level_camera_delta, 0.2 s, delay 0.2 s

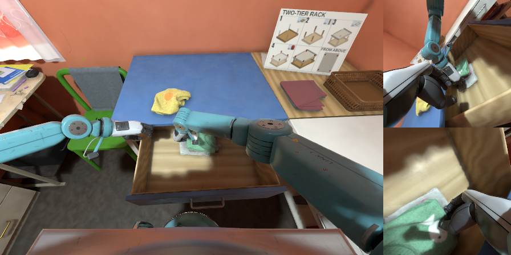R -16 618 369, 50 80 34, -84 53 -1, 13, tips 15 33 124, 21 61 125, 4 61 125. L -194 487 298, 18 95 27, -93 25 -25, 26, tips 15 -26 124, 21 -67 125, 4 -68 125. Base. Head 0 55. Camera 1290, 0 82 57, 100 0 0

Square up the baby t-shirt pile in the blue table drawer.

R501506500499499512518t500489500i500510500m500510500 L500500500500500500501t500500500i500500500m500500500 B500500500 E500500
